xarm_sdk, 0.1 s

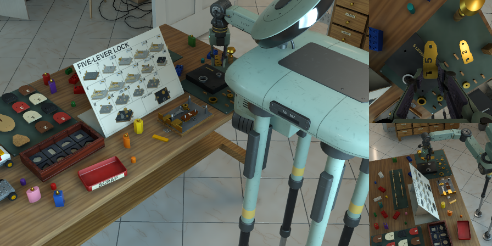R 665 -315 896, -1 1 -100, -66 -75 0, 31. Base. Camera -488 1015 1960, 56 -54 -63, -70 -71 0
arm.set_servo_cartesian([665.2, -314.8, 896.5, -179.8, 0.6, -41.5])
arm.set_gripper_position(223)
base.move(0.0, 0.0, 0.0)

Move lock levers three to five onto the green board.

arm.set_servo_cartesian([683.4, -364.8, 893.5, -179.9, 0.1, -34.0])
arm.set_gripper_position(155)
base.move(0.0, -0.1, 0.0)
